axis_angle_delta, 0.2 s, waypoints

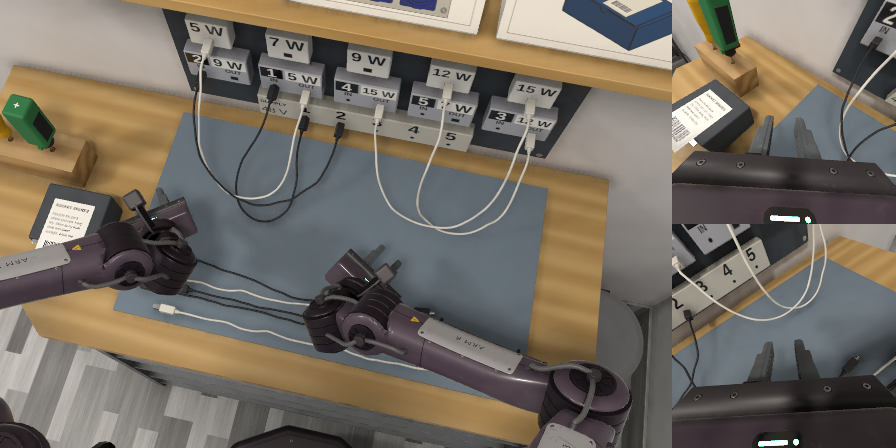R 510 -82 118, 74 -30 -60, -49 -85 -19, 27. L 518 326 153, 66 49 -58, 60 -80 0, 27. Base. Camera 149 -68 1202, 35 7 -93, 21 -98 0

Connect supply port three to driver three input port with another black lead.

right position: -1.6 -2.3 -0.4; rotation: -0.27 0.15 -0.95 7.8
left position: -1.5 0.6 -1.4; rotation: -0.01 0.00 1.00 9.3
base: 0.0 0.0 0.0
